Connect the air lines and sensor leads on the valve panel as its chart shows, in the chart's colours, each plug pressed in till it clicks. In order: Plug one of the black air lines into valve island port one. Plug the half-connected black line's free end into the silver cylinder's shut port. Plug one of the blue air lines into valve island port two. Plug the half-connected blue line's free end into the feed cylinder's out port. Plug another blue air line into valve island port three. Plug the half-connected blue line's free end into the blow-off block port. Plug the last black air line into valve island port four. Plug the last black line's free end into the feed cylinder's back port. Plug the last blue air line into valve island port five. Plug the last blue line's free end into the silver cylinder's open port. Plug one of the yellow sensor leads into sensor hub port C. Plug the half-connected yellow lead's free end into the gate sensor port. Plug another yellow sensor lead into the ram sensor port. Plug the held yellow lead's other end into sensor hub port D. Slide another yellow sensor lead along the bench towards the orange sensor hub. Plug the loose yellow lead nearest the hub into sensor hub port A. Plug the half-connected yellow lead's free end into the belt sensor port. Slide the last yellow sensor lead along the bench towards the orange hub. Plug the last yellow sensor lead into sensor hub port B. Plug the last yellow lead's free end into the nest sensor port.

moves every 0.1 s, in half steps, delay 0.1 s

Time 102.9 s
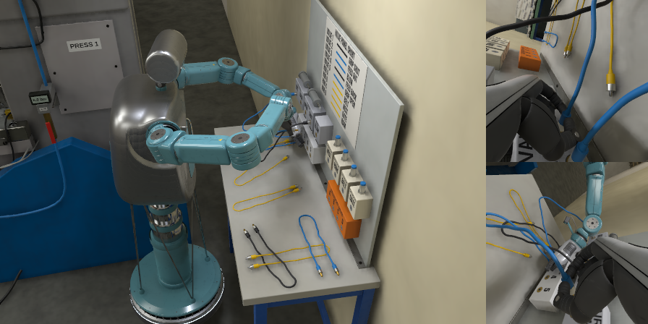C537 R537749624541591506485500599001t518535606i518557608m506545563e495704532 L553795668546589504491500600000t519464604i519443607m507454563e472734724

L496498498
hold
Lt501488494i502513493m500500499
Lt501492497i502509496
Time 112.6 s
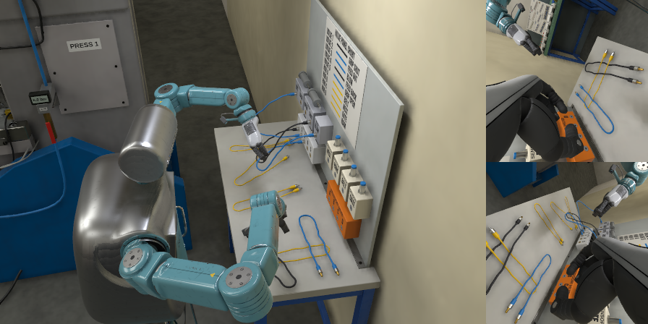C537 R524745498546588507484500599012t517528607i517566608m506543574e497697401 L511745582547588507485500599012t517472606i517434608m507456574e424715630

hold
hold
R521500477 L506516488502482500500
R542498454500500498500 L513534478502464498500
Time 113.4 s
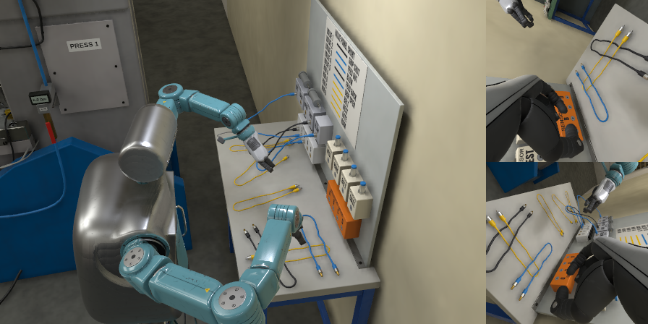C537 R537745484548588507484500599012t517528607i517566608m506543574e493702392 L514756576542587527449498586012t517472606i517434608m507456574e427715630

R561498430e481516471 L522556459502440494500
R550498442500502498500e487514479 L522554459502440494500
R531498467e494506492 L524554459504440494500
R513498486e498504496 L524554459504440494500
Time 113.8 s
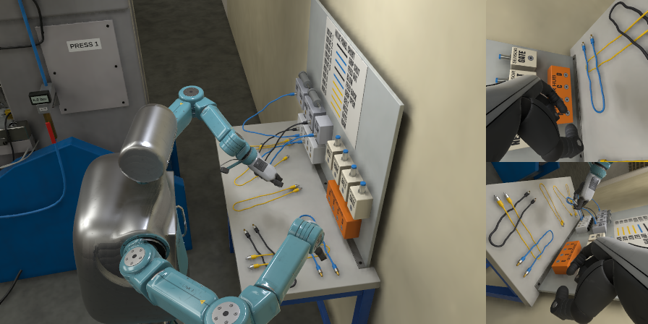C537 R548744471549587508485500599012t517528607i517566608m506543574e490706386 L518767568529585544418499557012t517472606i517434608m507456574e445715625

L521556461504440496500
L519556461506440498500
L507556462506440498500e596536405
L489552466506440498500e578534407
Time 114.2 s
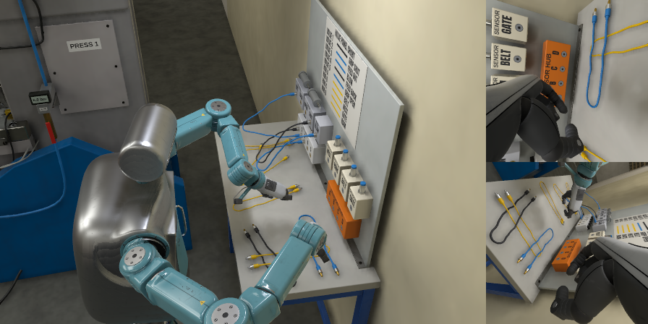C537 R549744470549587507485500599012t517528607i517566608m506543574e489707386 L522779560509583555402499518012t517472606i517434608m507456574e469721609

L463546473506440500500e559524418
L439544478506442500500e549508420
L427548481504446500500e539500429
L426554487504452500500e528506441
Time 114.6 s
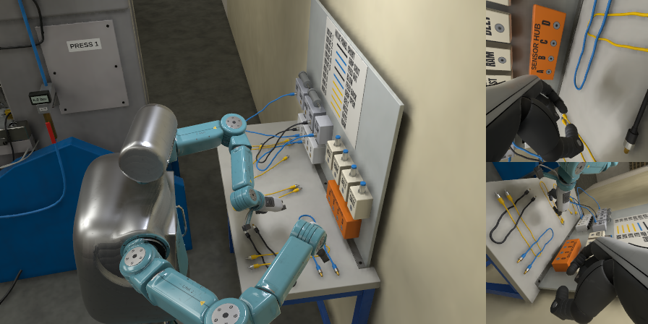C537 R549744470549587507485500599012t517528607i517566608m506543574e489707386 L512788555486581557403500476012t517472606i517434608m507456574e483726592

L450564494502468502500e520508451
L478566497e515504461
L496544500e509500476
L500516500500500500500
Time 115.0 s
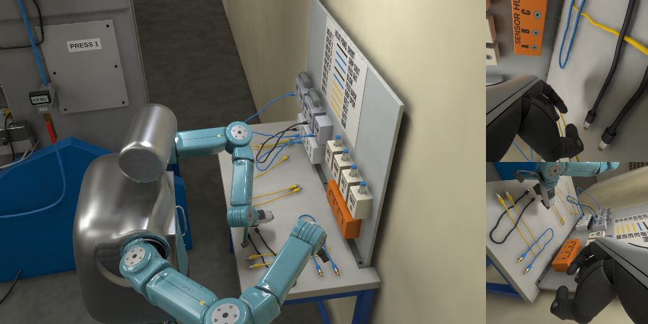C537 R549744470549587507485500599012t517528607i517566608m506543574e489707386 L503801554475580555409500459012t517472606i517434608m507456574e487727581

hold
L500500500
hold
L500512500
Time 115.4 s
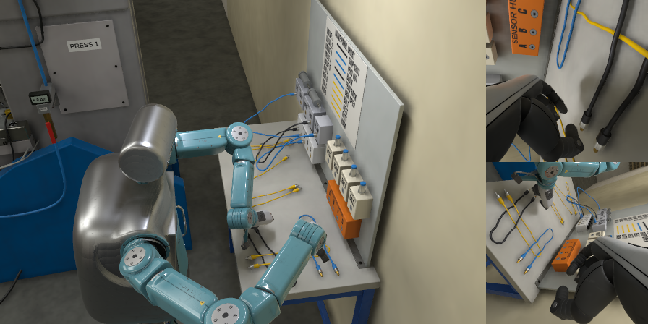C537 R549744470550587507485500599012t517528607i517566608m506543574e489707386 L503802554475580555409500458012t517472606i517434608m507456574e488726580

L498530500498498500500e502510490
L496542502498496500500e502516488
L498542502
L500530500
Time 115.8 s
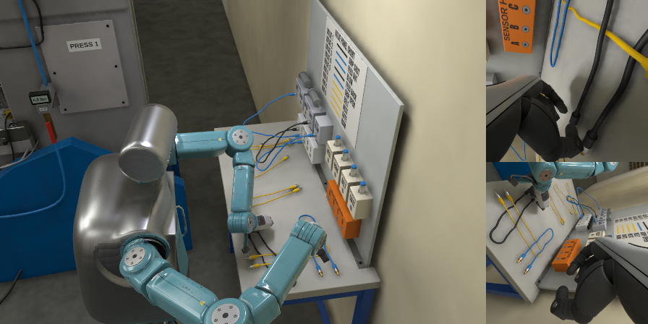C537 R549744470549587507485500599012t517528607i517566608m506543574e489707386 L503808554474580554410500457012t517472606i517434608m507456574e488729578

L498516500
Lt504496501i501505500
L496512504
Li501505500
